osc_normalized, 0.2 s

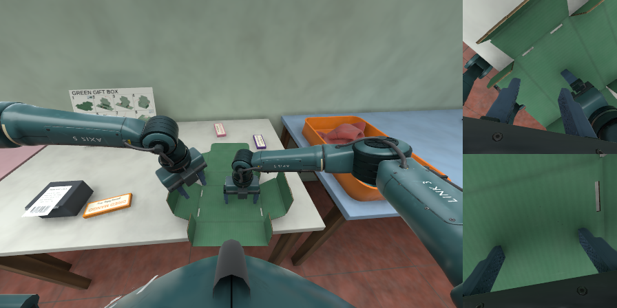R 443 -36 15, 1 0 -100, 1 -100 0, 98. L 391 110 165, 13 -13 -98, 64 -74 18, 51. Base. Head 0 41. Camera 111 0 543, 75 0 -66, 0 -100 0

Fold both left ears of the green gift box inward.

[0.000, 0.000, 0.000, 0.000, 0.000, 0.000, -0.79, -0.070, 0.021, -0.033, 0.000, -0.005, 0.219, -0.01, 0.000, 0.000, 0.000, 0.000, 0.000]
